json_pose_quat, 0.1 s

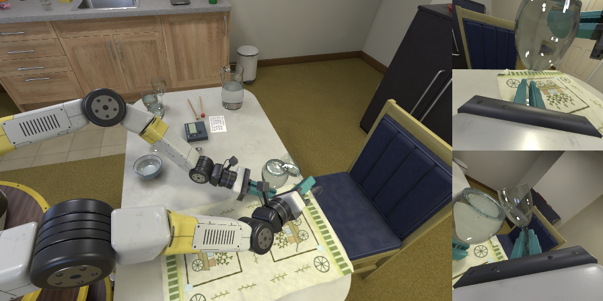R 996 45 185, 84 52 -14, 39 -40 83, 8. L 928 109 53, 87 -41 -26, -43 -90 0, 9. Camera 651 -324 752, 17 69 -71, 97 -23 1
{"right": {"position": [0.996, 0.045, 0.185], "rotation": [0.144, 0.538, 0.529, 0.640], "gripper": 0.008}, "left": {"position": [0.928, 0.109, 0.053], "rotation": [0.132, 0.774, -0.174, 0.594], "gripper": 0.009}}

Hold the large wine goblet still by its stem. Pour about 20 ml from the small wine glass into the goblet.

{"right": {"position": [0.996, 0.046, 0.177], "rotation": [0.094, 0.570, 0.510, 0.637], "gripper": 0.006}, "left": {"position": [0.928, 0.109, 0.054], "rotation": [0.131, 0.774, -0.175, 0.595], "gripper": 0.007}}
